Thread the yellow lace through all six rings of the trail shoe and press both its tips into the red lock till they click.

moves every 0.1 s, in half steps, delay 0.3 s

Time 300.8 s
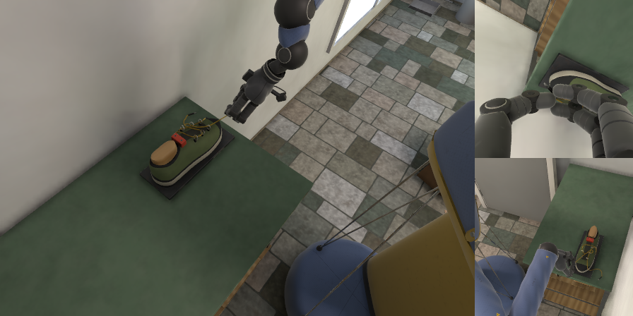C558 R507671402452588505477493403000t500491658i515508659m485506659e593558493

R543472531493506474500
R545476529493506476500
R545478529493506480500
R537476525493506484500
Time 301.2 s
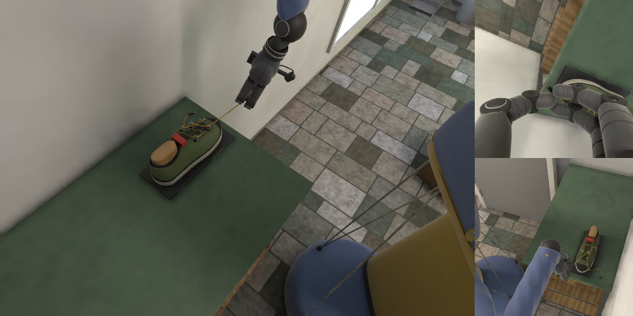C558 R516664409470595500470491405000t500491658i515508659m485506659e600553495

R522468513494508490500
R502460500498512494500
R480456487500514498500
R463456479500514500500
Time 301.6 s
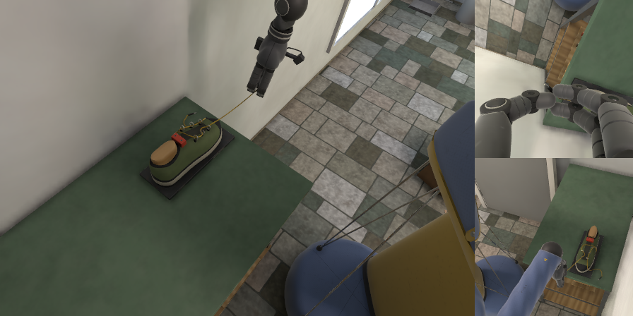C558 R526660416484599495464490407000t500491658i515508659m485506659e610551497

R457456477500514500500
R453456474498514502500
R447460470498516504500
R439464466500522504500
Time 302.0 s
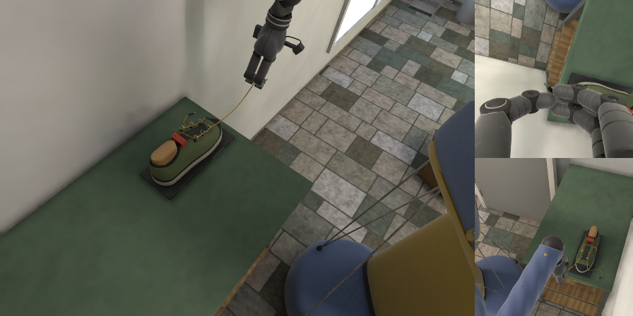C558 R522651414485599495455489411000t500491658i515508659m485506659e605550496

R433472466500526506500e433476478
R429478462500530510500e433476476
R429482462500532510500e431468472
R427488460502532510500e425452468
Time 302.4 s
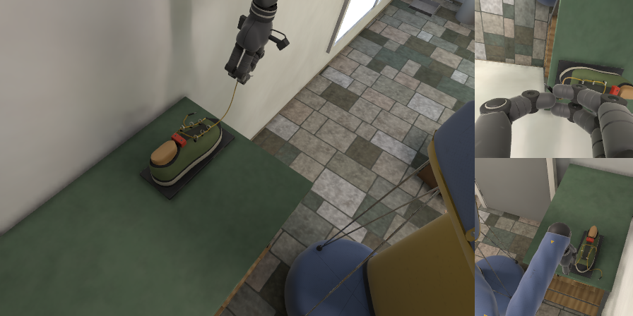C558 R510643409483598497443487419000t500491658i515508659m485506659e592547493

R425490462502532512500e421458459
R427498460502532514500e419460453
R431514462504532514500e418470449
R437524466504532514500e422492449
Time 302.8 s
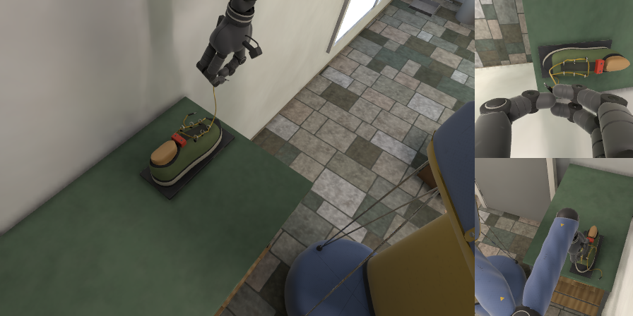C558 R493640401476597502427483434000t500491658i515508659m485506659e574539485

R445534468504530512500e428510452
R453538470504526512500e433514452
R457540473504522510500
R469530479502518508500
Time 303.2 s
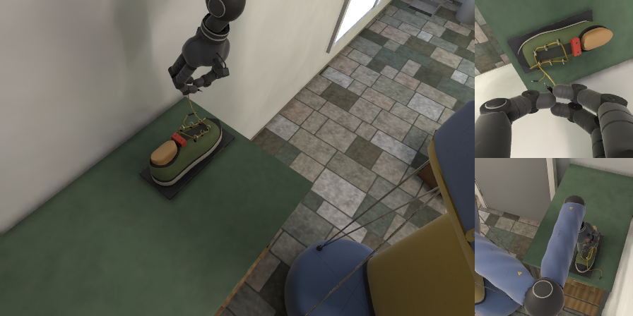C558 R477642394469594511415477454000t500491658i515508659m485506659e555532474

R488514488
hold
hold
hold
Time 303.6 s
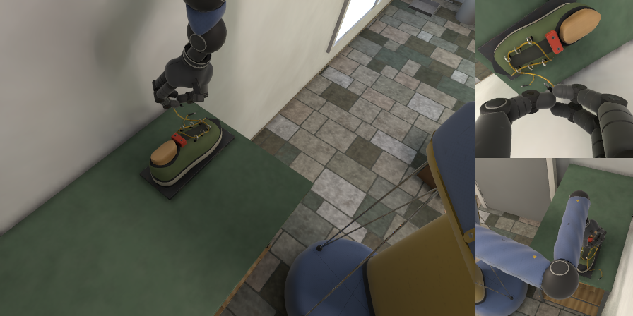C558 R467651389465592519409472469000t500491658i515508659m485506659e541534463

hold
R516498499500498498500e510498510
R534498499498494494500e519498519
R546496499494492490500e529500525
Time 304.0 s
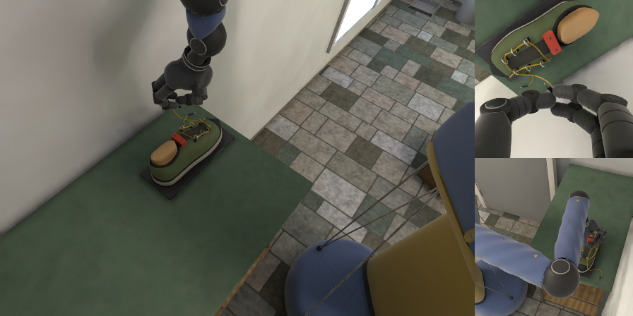C558 R467651389464591519409471469000t500491658i515508659m485506659e541535463

R554498502494492488500
R562496500492490486500
R568498496493490482500
R574506492493490482500
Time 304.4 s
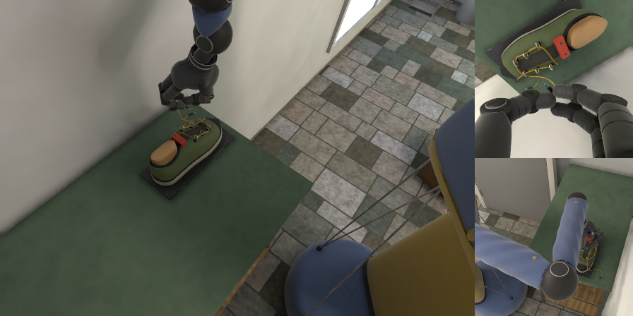C558 R473651389468593516409474466000t500491658i515508659m485506659e544533465

R576516488493492482500e527510521
R574530486495492482500
R571542484495494482500
R565556480495494482500
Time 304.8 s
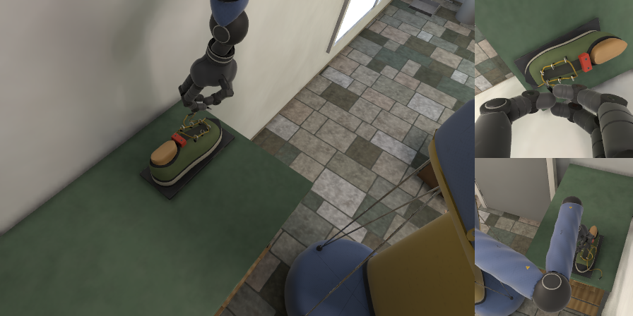C558 R488652388478597509410483461000t500491658i515508659m485506659e551535471

R555564480495496484500
R543570479494500488500e494534498
R533572481496502492500
R527570483496502494500
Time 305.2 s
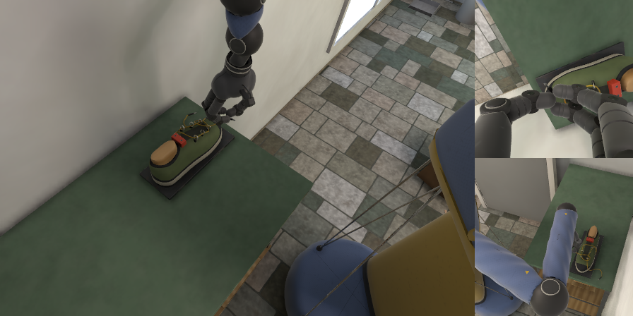C558 R503662385490599504410493457000t500491658i515508659m485506659e553540473

R522566485496504494500
R520564487
R518560489e492536490
R518552489500500500500
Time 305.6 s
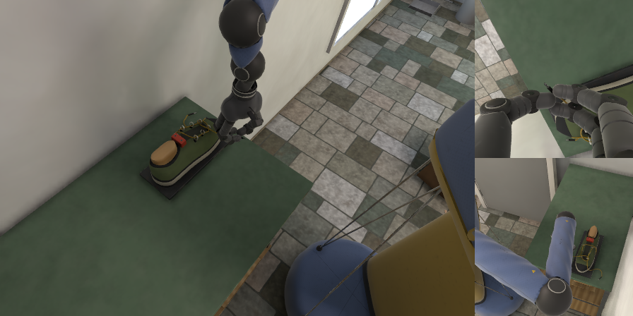C558 R511678381498600501410498457000t500491658i515508659m485506659e549548471

R516544491
R516536491498500500500
R520528491t500502499i500498500
R516518491m500499500
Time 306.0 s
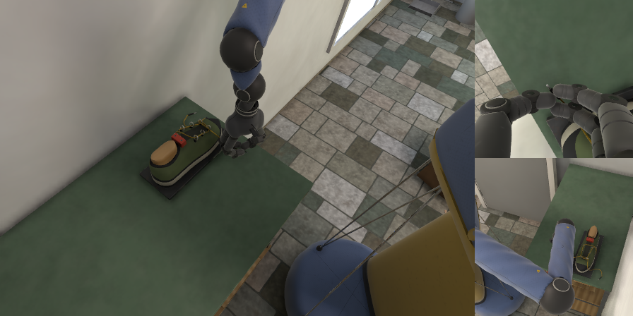C558 R514692379500600501409500459000t500491658i515508659m485506659e546556468

R516512493t500503498i500498499m500498499
R510504494t500503498
Rt500504498i500497499m500497499
Ri500497499m500497499
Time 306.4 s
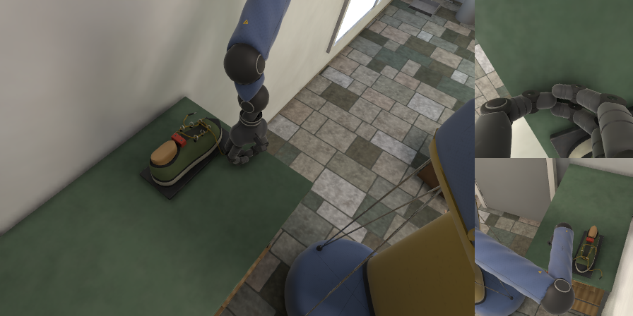C558 R518699377500600500409500459000t500492658i515506659m485506659e546561467

Rt500502499i500498500m500498499
Rt500500501i500500501m500500501
hold
hold
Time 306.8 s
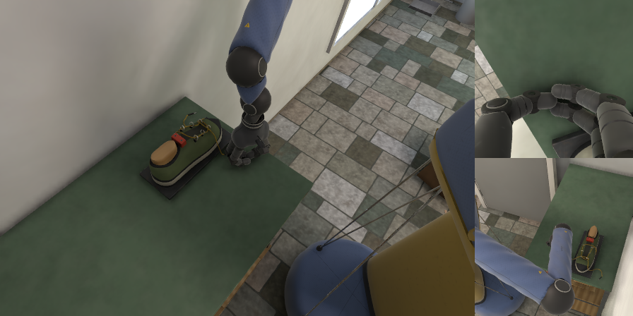C558 R519700377500600500409500459000t500493657i515506659m485505659e546562467

hold
hold
R502498500m500500499
hold
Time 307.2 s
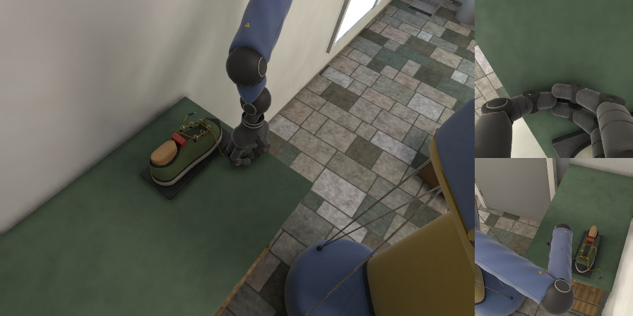C558 R519700377500600500409500459000t500492659i515506660m485506660e546562467

hold
hold
hold
hold
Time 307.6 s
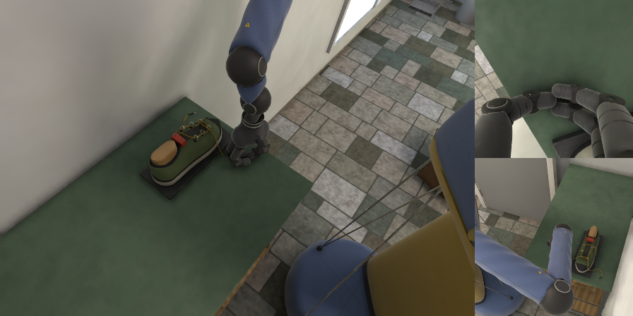C558 R519700377500600500409500459000t500492659i515506660m485506660e546562468

hold
hold
hold
R502478498e502486502
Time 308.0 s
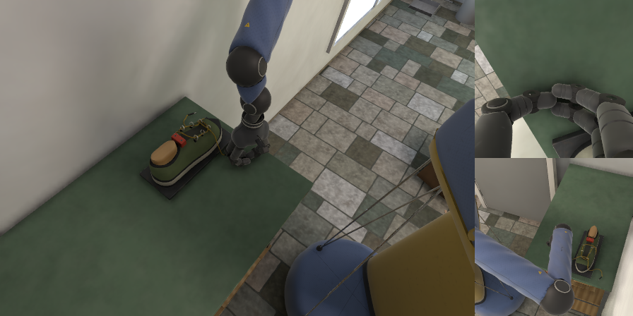C558 R519700377500600500409500459000t500492659i515506660m485506660e546562468

R502460498t500498500i500502500m500502500
R502448498t500494500i500506500m500506500
R500442498t500492500i500507500m500507500
R496438502502496502500t500494500i500506500
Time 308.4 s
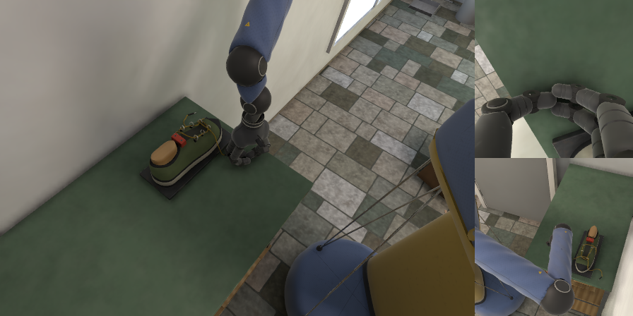C558 R519698377500600500409500459000t500492659i515506660m485506660e546560468

R486434504504492504500e508460510
R478432507504490504500e508458508
R468430511502488504500e516460513
R461432517502488506500e518462513
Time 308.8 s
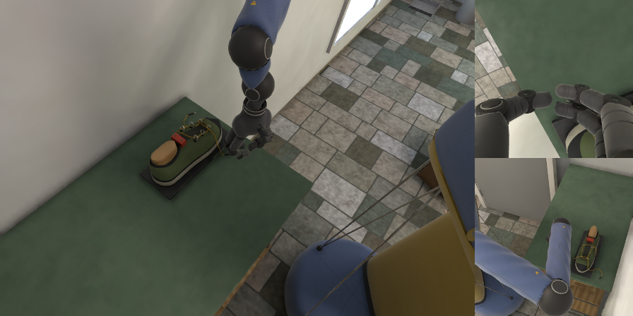C558 R518686378499600500409499458005t500485659i515512660m485513660e548554470

R453430519504488506500
R445434520504486508500
R441440522502484508500
R439448524502484508500
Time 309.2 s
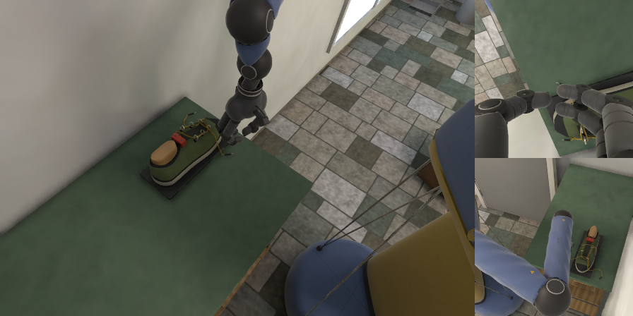C558 R511672381494600501413496450007t500484659i515514660m485514660e551544472

R441456524502484508500
R439462524502486508500e512482504
R441466522502486506500
R441472522502488506500
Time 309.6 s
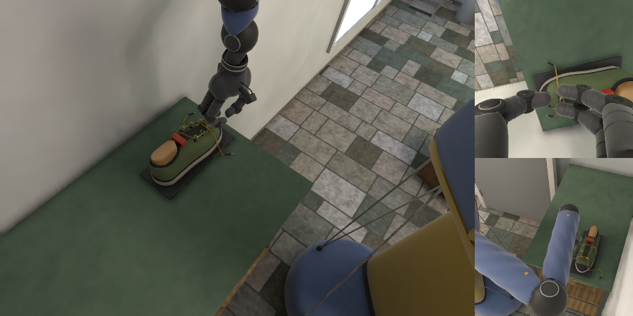C558 R498659386489599501420492440007t500484659i515514660m485514660e554538474

R447478520502490506500
R470486513500494504500
hold
hold
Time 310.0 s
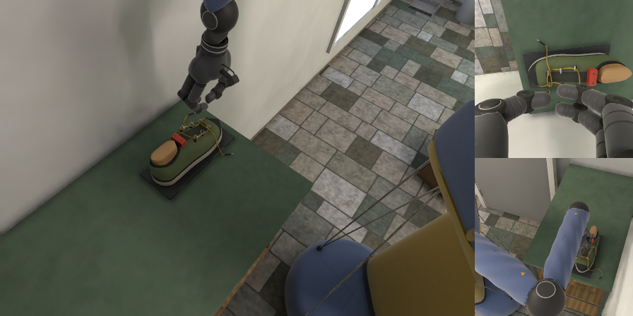C558 R484652392484599500427489432007t500484659i515514660m485514660e556535475

hold
R502498496
hold
R502498496
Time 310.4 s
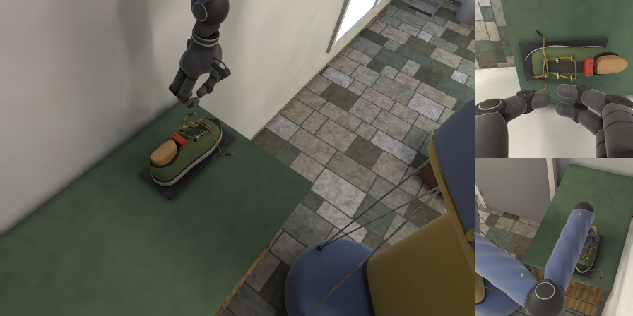C558 R480651394483599500429488430007t500484659i515514660m485514660e557535475

R502498496
hold
hold
R520498489502496498500
R541500481502494496500
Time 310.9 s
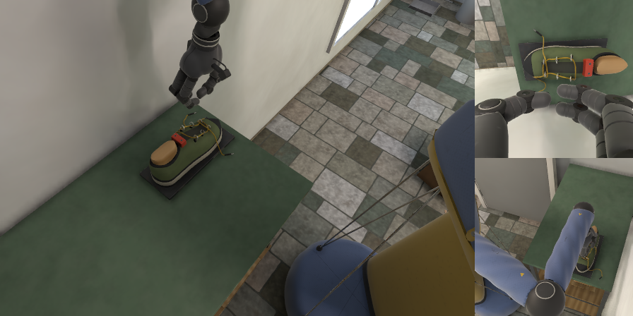C558 R480651393483599500429487430007t500484659i515514660m485514660e557535475

R553502476502494496500e506500506
R557506474500492496500e504500502
R561514470502490492500e498504502
R567524470502488490500e492512496
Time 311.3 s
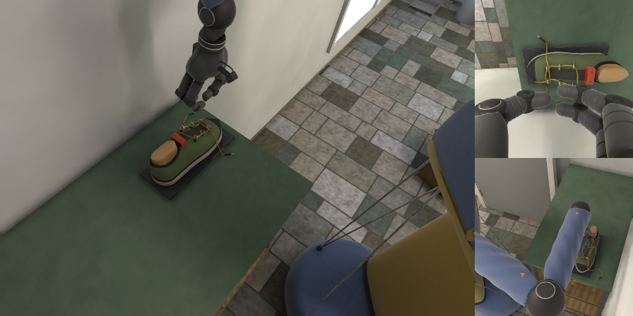C558 R486651391484599500431489428007t500484659i515514660m485514660e556535475

R563538470502486490500e488520494
R559554472500484490500e486530492
R551564476500486490500e482534489
R539572481500488490500e482536491
